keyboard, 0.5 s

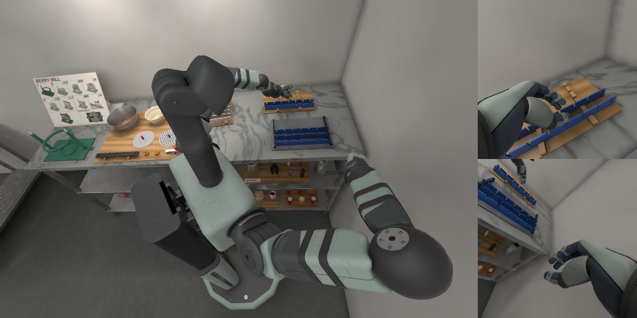R 294 678 407, 8 99 15, 47 -17 87, 14, tips 13 26 105, 20 53 106, 5 52 106, -9 34 55. L 171 781 944, 57 82 -3, -4 -1 -100, 14, tips 12 -26 104, 20 -52 106, 6 -53 105, -8 -34 56. Base. Camera 862, -11 81 58, 99 13 0

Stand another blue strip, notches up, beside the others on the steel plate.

L> a3 f18 w19
